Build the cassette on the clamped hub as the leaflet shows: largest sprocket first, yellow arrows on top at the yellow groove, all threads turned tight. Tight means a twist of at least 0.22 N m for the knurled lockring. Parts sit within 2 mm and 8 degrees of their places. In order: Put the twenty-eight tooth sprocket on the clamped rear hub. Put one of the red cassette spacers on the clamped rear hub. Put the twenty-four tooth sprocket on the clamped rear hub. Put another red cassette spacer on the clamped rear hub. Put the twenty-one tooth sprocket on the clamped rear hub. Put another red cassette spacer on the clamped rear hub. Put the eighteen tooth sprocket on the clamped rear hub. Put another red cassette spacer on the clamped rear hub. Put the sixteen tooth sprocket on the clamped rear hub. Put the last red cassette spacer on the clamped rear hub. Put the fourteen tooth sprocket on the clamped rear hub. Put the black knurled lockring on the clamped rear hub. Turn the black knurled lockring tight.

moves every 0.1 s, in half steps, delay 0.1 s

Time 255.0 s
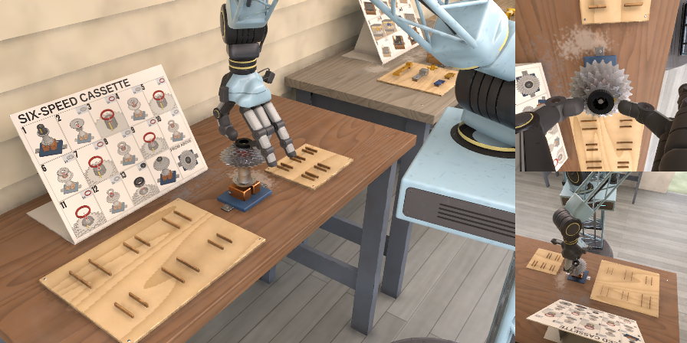C531 R491645522500600500573500431048t500463657i530621660m500535660r470620661e522514429

R502500501500452500500r500504497
R499500502500422500500e516466532
R499500502500408500500
R499500502500406500500e521462540
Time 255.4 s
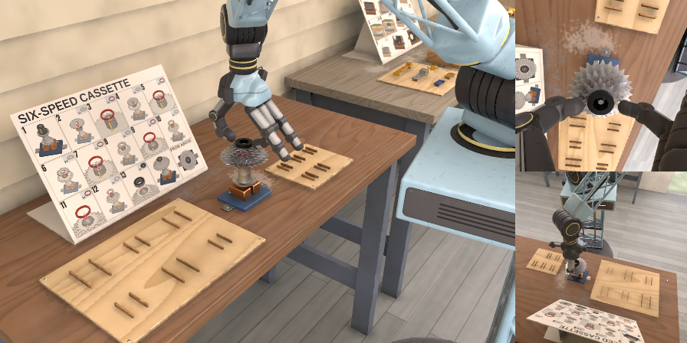C531 R491645522500600500593500464049t500463657i530625657m500535660r470625657e525507435

R500498500499406502500
R500498500499406502500
R499498502500406500500e522464543
R499500502502404501500
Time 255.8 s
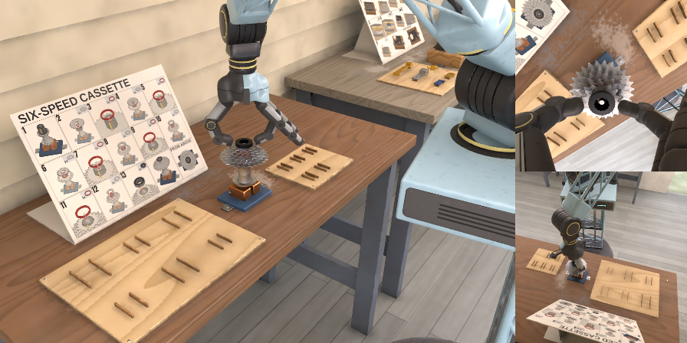C531 R491645522500600500597500524049t500463657i530625657m500535660r470625657e529501442

R498500499502402501500
R500498500500400500500e523468546
R500498500500398500500
R498500499499396502500
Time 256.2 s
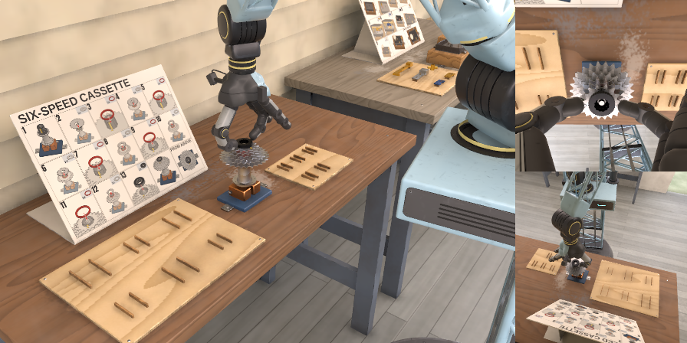C531 R491645522500600500558500582049t500463657i530625657m500535660r470625657e534494452

R500498500499396502500e524476548
R500498500500398500500
R499500497500398500500
R500500500500396500500
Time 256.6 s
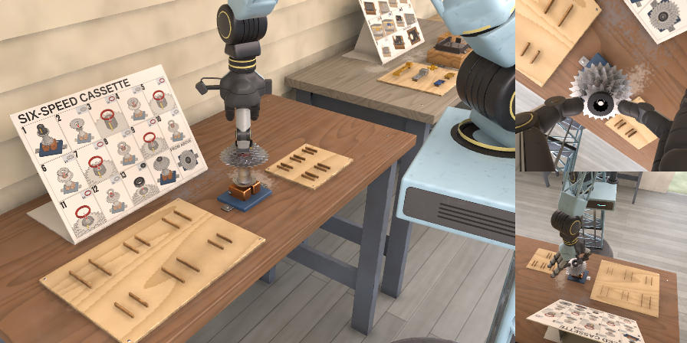C531 R491645522500600500486500599049t500463657i530625657m500535660r470625657e539489461

R501498503500396500500
R500498500500398500500
R501500498500398500500
R502500501500396500500e520490538
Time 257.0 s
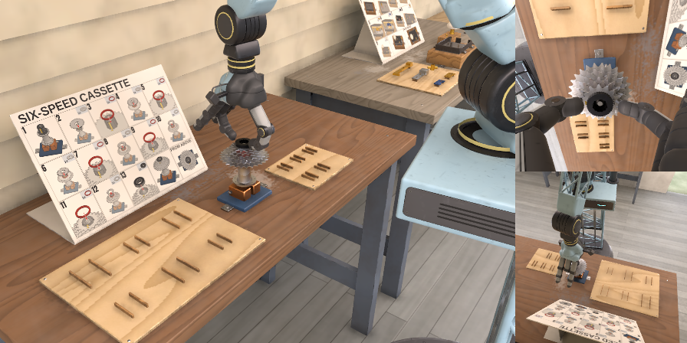C531 R490645522500600500416500555049t500463657i530625657m500535660r470625657e544484474

R502498501500396500500
R501500498500398500500
R502500501500398500500
R502500501500396500500
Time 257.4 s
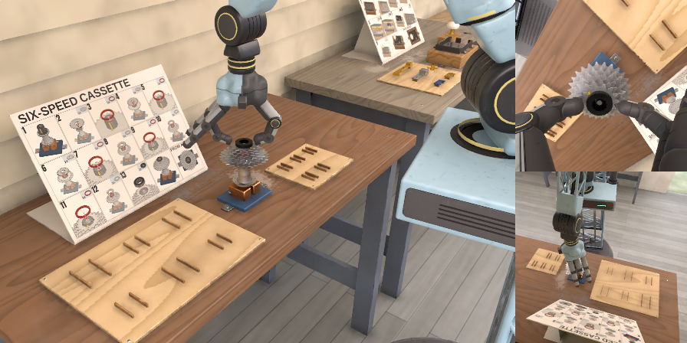C531 R491645522500600500400500492049t500463657i530625657m500535660r470625657e548483480

R502500501500396500500e515494535
R502500501500398500500
R502500501500398500500
R502498501500398500500
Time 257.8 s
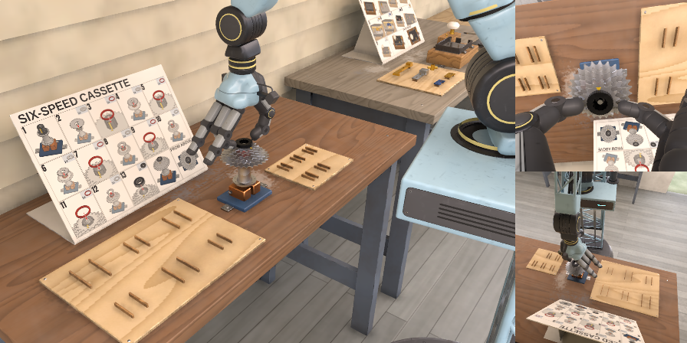C531 R491645522500600500441500420049t500463657i530625657m500535660r470625657e552481490

R502498501500402500500
R500500500500434500500
hold
R500500500498496499500
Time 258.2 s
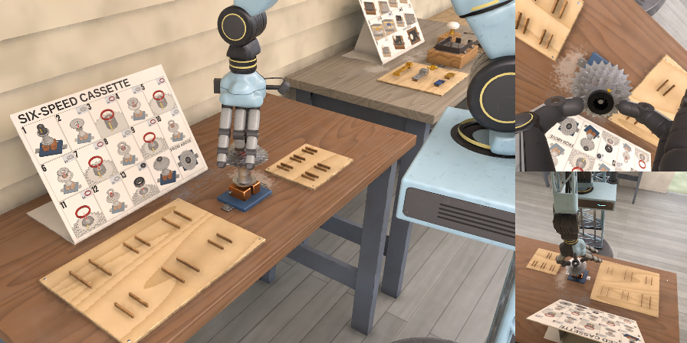C531 R491645522500600500494500400049t500463657i530625657m500535660r470625657e554481495

Rt500501500m500498500
Rt500505500m500495500
hold
Rm500495500
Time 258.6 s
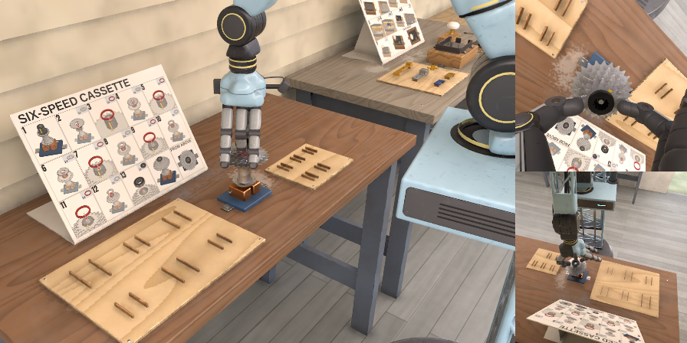C531 R491645522500600500494500400044t500465658i530625657m500532660r470625657e554481495

R500500500t500504500m500495500
Rt500505500m500495500
Rm500495500
Rt500504500m500501500
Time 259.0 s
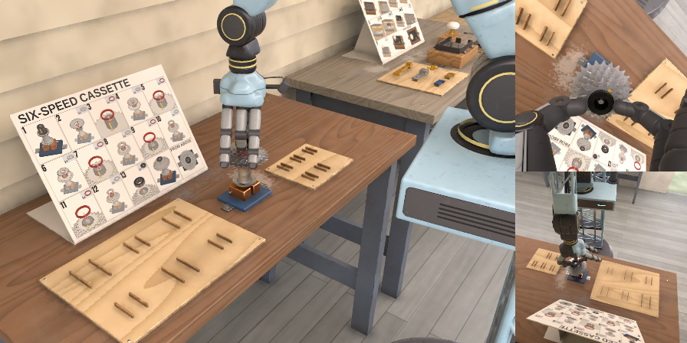C531 R491645522500600500494500400034t500470658i530625657m500527660r470625657e554481495

Rt500501499m500496498
Rt500501499i500498502m500494498r500498502
R500500500500504500500t500501499i500497502r500497502
R500500500500538500500t500502499i500497503r500497503
R500500500500578500500e485502465
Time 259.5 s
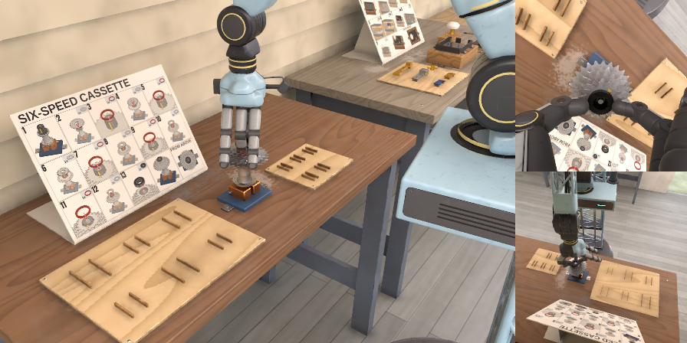C531 R491645522500600500493500400033t500470658i530623659m500526660r470623659e554481495

R498502499500600500500i500496503r500496503
R498502499500604500500t500503499i500498502m500494498r500498502
R498502499500604500500t500504499i500497502m500494498r500497502
R498502499500604500500t500505499i500497502m500493498r500497502
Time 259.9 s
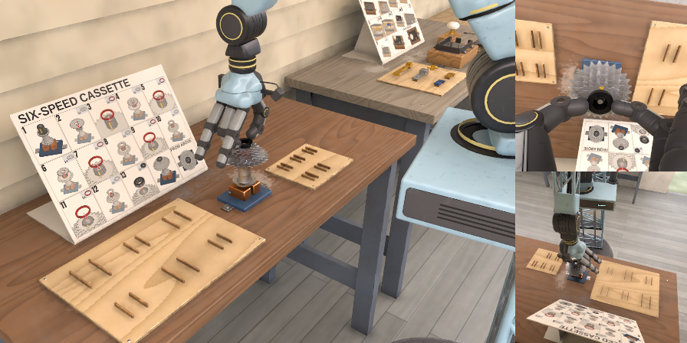C531 R491645522500600500435500424032t500470658i530619662m500525660r470619662e551482488

R498502499500604500500t500505498i500499501m500492497r500499501
R498502499500604500500t500506498e478508457
R498502499500604500500t500507497i500504496m500491496r500504496
R499502497500604500500i500501499m500490496r500501499
